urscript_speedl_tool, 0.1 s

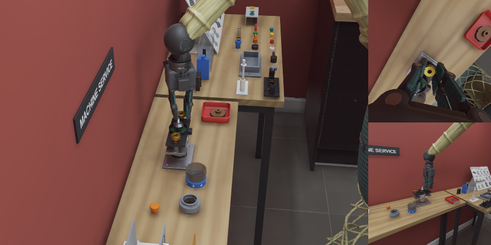R -17 869 1350, 0 100 0, 98 0 21, 23. Camera 1002, 0 56 83, 100 1 0

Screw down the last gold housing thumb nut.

speedl(in_tool([0.000, 0.000, 0.000, 0.03, 0.04, 0.66]), a=5)
rq_move(212)
